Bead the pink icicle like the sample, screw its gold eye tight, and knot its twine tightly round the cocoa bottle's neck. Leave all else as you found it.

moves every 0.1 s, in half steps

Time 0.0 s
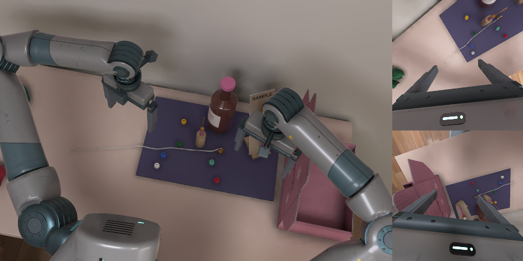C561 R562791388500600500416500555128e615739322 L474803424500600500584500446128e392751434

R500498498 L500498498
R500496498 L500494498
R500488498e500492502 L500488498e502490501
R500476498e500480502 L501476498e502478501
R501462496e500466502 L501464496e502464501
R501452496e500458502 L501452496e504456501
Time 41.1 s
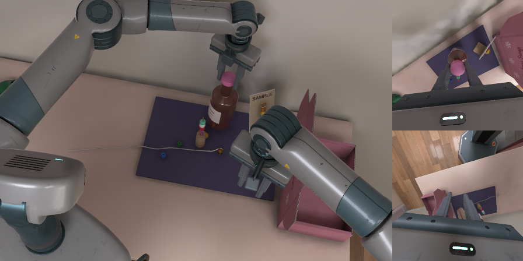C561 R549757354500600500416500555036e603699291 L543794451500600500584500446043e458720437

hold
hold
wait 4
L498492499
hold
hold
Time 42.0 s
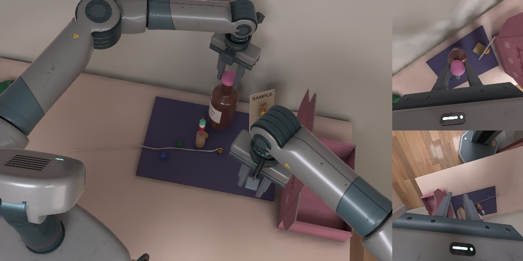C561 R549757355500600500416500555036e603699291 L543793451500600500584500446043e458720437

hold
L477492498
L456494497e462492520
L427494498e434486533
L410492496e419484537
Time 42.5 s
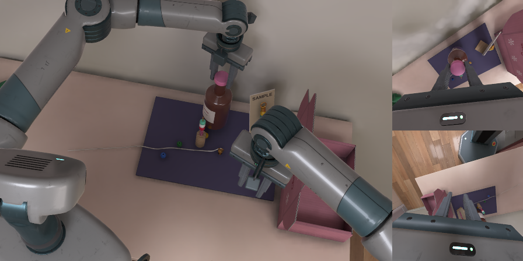C561 R549757355500600500416500555036e603699291 L536793451501600500584499446043e452718441

L399492493e413488539
L398492487e410490535
L399494483e411490531
L399494478e412492527
L400494472e413492522
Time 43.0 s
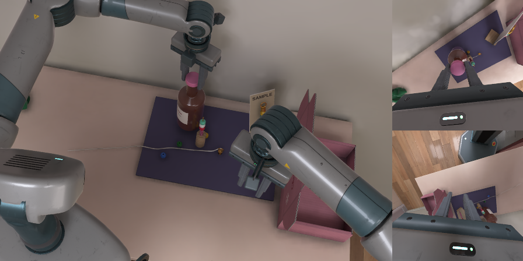C561 R549757355500600500416500555036e603699291 L515793449501600500584500446043e431715448

L403494467e414490518
L405494460
L409494457
L417502459
L431512466
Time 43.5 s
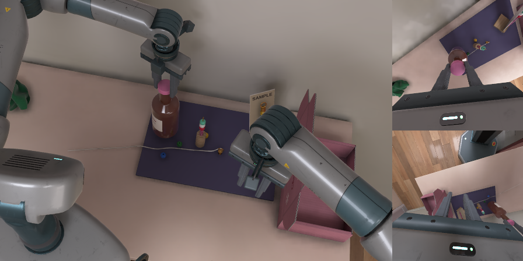C561 R548757355500600500416500555036e603699291 L498794442501600501584499446043e413714452

L457524478
L479530489
L492526494
L497516497
L498506499
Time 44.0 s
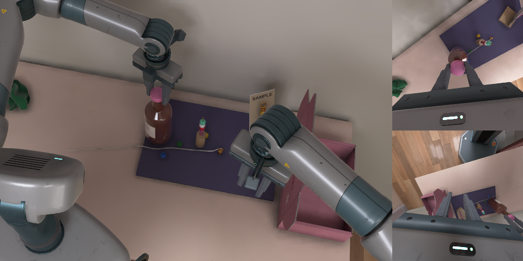C561 R549757355500600499416500555036e603699291 L492800439501600500584500446043e409717453

L498502499500500500525
hold
hold
hold
hold
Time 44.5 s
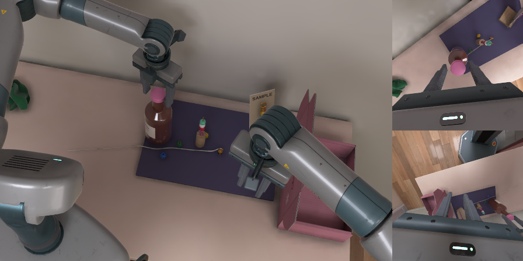C561 R548757354500600500416500555036e603699291 L492800439501600500584500446068e409718453

hold
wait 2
L497496497
L498482499e503484497
L498462499e503474495
L500436498
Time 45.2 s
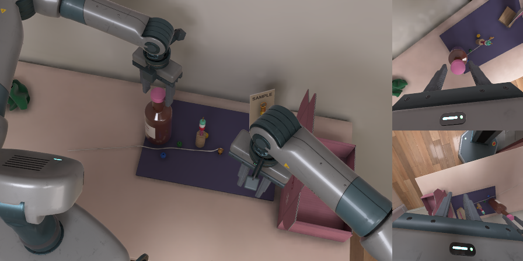C561 R548757355500600499416500555036e603699291 L492798439501600500584500446068e409715452

R498498499 L506420499500500500468
L533432502499500502500
L566458506495500503500
L599500508491500506500
L616534511489500507500
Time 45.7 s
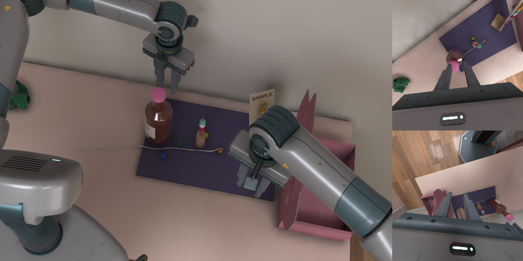C561 R548757354500600500416500555036e603699291 L501787440499600498584500446036e418711450

L625554511489500507500e644548475
L625562511491500504500e640550466
L615570508493500504500e634558459
L600582505495500503500
L574598500497500503500
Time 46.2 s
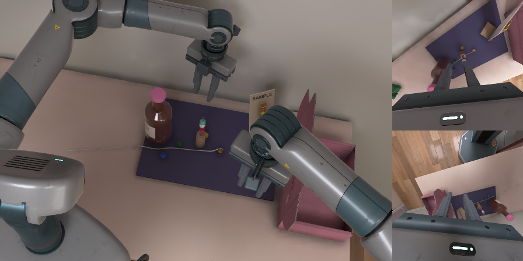C561 R549757355500600499416500555036e603700291 L525799442494599490584500446036e447722444

L548612496498500500500
L520620491
L501622489e520574491
L490620486e513570493
L488618486e512570491
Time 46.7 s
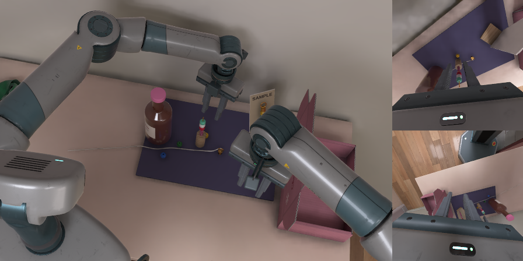C561 R548757355500600499416500555036e603700291 L533826441492599488584500446036e455738440

L490614484e507570488
L490608486e507570486
L491586488e509558487
L492562492e510544489
L493534496
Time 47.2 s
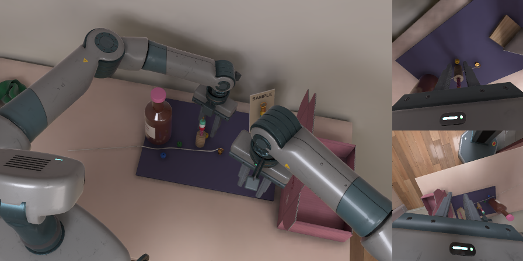C561 R549757355500600500416500555036e603699291 L531847438493599488584500446036e456750438

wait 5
L498498500
hold
L498498500
hold
hold
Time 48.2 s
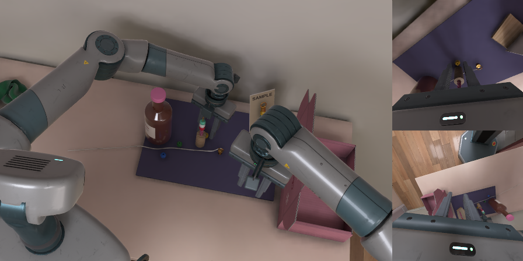C561 R549757355500600500416500555036e603699291 L531849438493599489584500446036e456751437

L498510499
L496522499498500500500
L496532499
L496530499
L498520499
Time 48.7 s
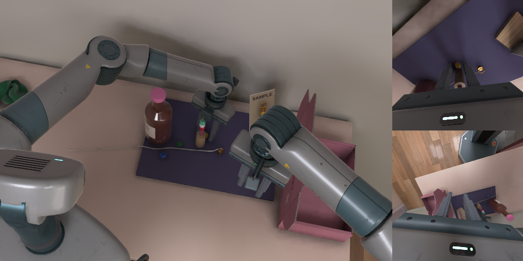C561 R549757355500600500416500555036e603699291 L531854438492599488584500446036e457755436

L497510497500502500478
hold
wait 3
L496498501500500500497
L496494501
L499480502
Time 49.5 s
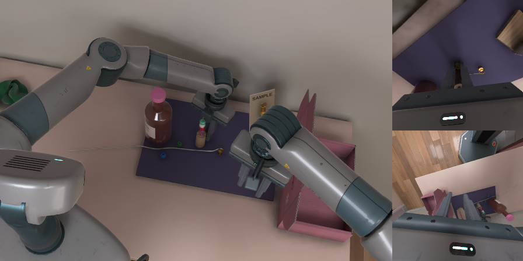C561 R549757355500600500416500555036e603699291 L531855438492599488584500445016e457756436

L501458504
L504426507e500456508
L505398511e497438511
L508372515e497424511
L505360513e501422510
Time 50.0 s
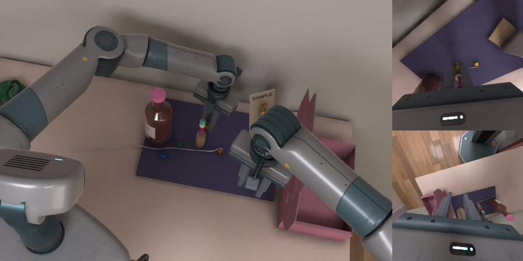C561 R549757355500600500416500555036e603699291 L532839440492599488584500445016e456746438

L501356506e494418510
L492358494
L478372472
L468394455
L466432455
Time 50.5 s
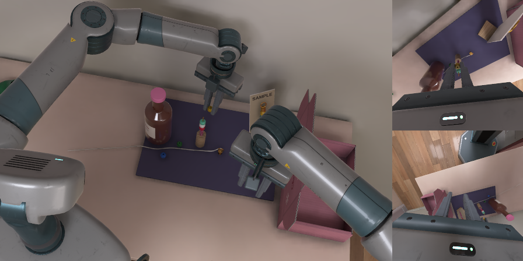C561 R549757354500600500416500555036e603699291 L530812438492599488584500445016e451729442

L474466463
L482490480
hold
hold
hold
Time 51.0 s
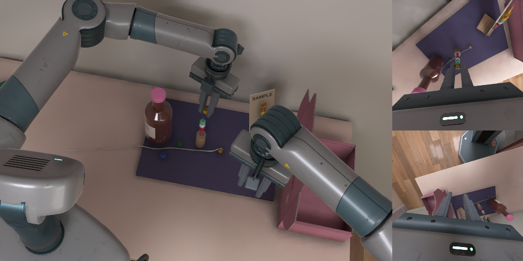C561 R549757355500600500416500555036e603699291 L527808433492599488584500445016e448726443

hold
R492502508503514497489 L492502492
R486510518507530494500 L488508486
R480526534515550492500 L488512485e498500500
R476540543518566489500 L489514488e498504500
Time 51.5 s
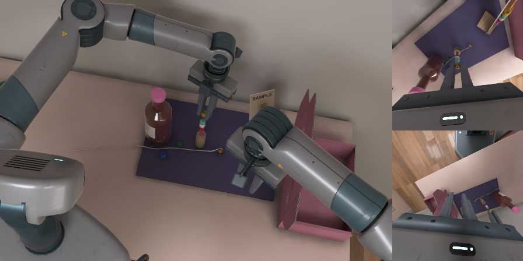C561 R547759358504600504428500570025e603698294 L526809431492599488584500445016e447726444

R474552550522576490500 L492512494
R472554553525578492500 L495512495
R470556553529580493500e483494570 L498516499
R470556551530580494500e482496575 L498520499
R470556551532578498500e477502580 L495524497
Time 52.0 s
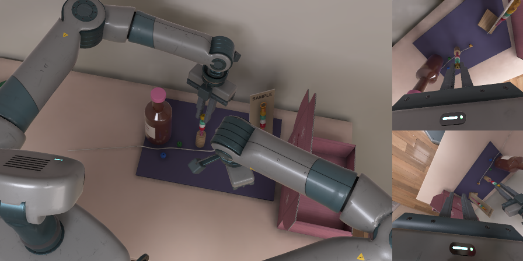C561 R542772369516597517477487597025e599696307 L526813431492599488584500445016e448728444

R472556551533578500500e476512585 L495526497500500500520
R472556553536576503500e475522587 L496520499
R472556553538576505500
R472556553541576506500
R470554551541574508500 L498496499
